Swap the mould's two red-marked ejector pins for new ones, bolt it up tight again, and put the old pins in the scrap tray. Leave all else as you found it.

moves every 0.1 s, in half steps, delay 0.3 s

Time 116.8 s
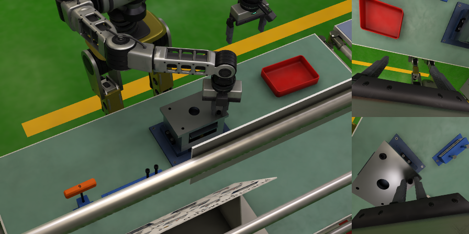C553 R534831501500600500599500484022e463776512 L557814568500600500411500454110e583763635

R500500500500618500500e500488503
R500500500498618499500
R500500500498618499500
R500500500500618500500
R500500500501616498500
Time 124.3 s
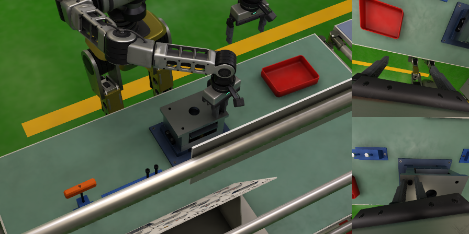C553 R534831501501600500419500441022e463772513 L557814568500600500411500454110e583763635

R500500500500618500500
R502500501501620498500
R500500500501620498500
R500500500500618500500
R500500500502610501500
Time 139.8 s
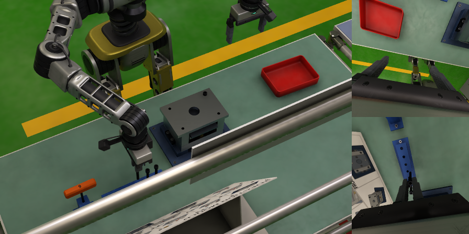C553 R474837456500600500453500588012e417772500 L557814568500600500411500454110e583763635

R505506491
R502508494
R503508497
R501510498
R501510498
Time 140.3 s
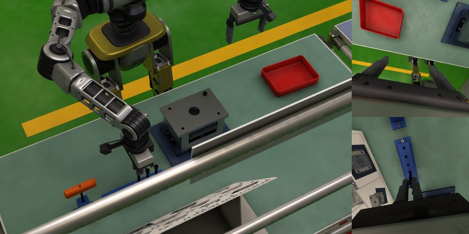C553 R475838454500600500453500588012e420773499 L557814568500600500411500454110e583763635

R500512500
R500512500
R500510500
R498510499
R500510500
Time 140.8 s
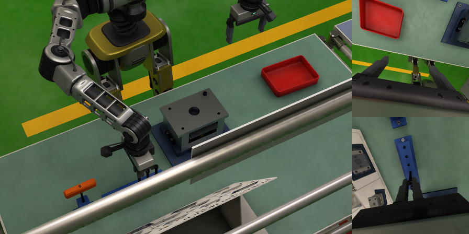C553 R475841454500600500453500588012e420774499 L557814568500600500411500454110e583763635

R500510500
R500508500
hold
hold
hold
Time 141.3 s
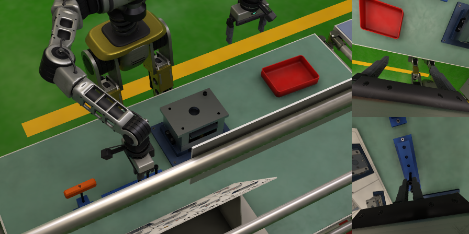C553 R475844454500600500453500588012e421776499 L557814568500600500411500454110e583763635

R500500500500502500510
hold
hold
hold
hold
hold
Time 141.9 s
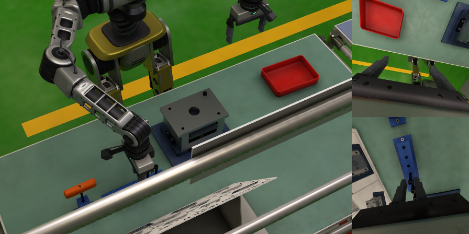C553 R475844454500600500453500588022e421776499 L557814568500600500411500454110e583763635

R500478500
R500454503
R504428508
R512416517
R529420537
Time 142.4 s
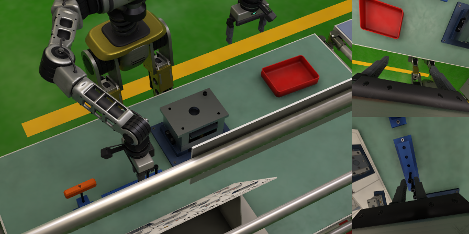C553 R475841454500600500453500588022e420775499 L557814568500600500411500454110e583763635

R547438562
R559464580
R565484587
R566496590e529478509
R567500592e536480509
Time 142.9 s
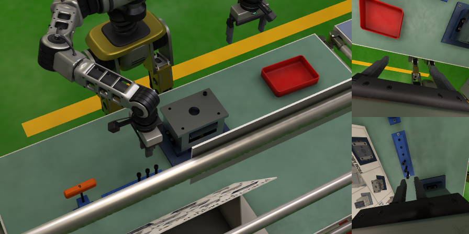C553 R482823464500600500453500588022e420766501 L557814568500600500411500454110e583763635

R566500590e542482512
R567498589
R567498589
R568500590
R567498592500502500500
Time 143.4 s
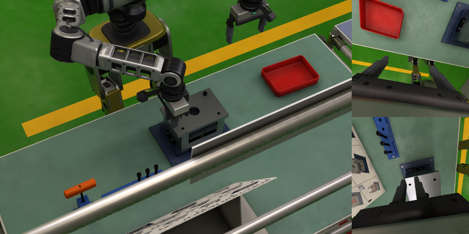C553 R500821487500600500453500588022e429761504 L557814568500600500411500454110e583763635

R566500590
R561502584
R554508573
R536520548
R516530521
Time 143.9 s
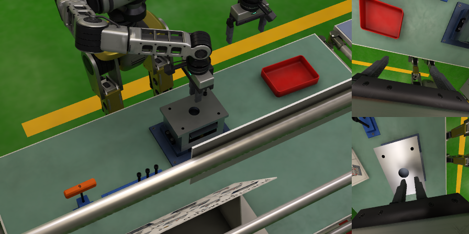C553 R518821511500600500454500589022e445758509 L557814568500600500411500454110e583763635

R503522505
hold
R500500500
hold
hold
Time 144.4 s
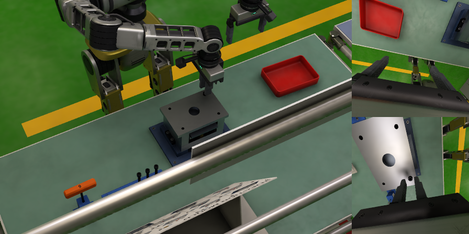C553 R524826520500600500454500589022e454759512 L557814568500600500411500454110e583763635

R498510499
R500520500
R501524498
R501520498500498500478
R500512500501484498500
R501506498500464497500
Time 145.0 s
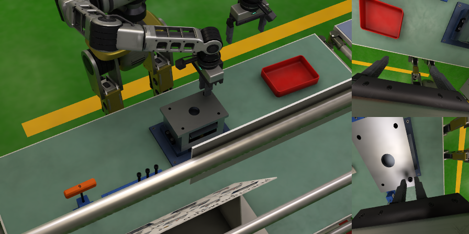C553 R524828520500600500454500589022e454760512 L557814568500600500411500454110e583763635

R500506500500430500500
R500506500499400502500
R500506500500384500500
R500506500500382500500
R500506500500380500500
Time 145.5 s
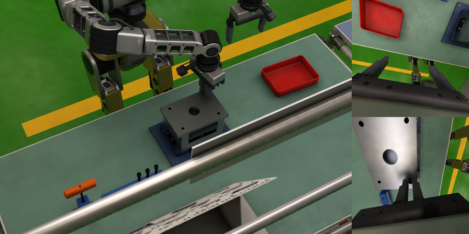C553 R524830520501600500432500573012e454762511 L557814568500600500411500454110e583763635

R500506500500380500500
R500506500500380500500e501512496
R500506500500380500500
R500506500499380502500
R500506500499382502500
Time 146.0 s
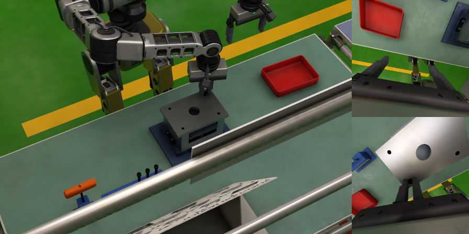C553 R524830520501600500403501476012e453767509 L557814568500600500411500454110e583763635

R500506500502382501500
R500506500502380501500
R500506500500380500500
R500506500500380500500
R500506500500380500500
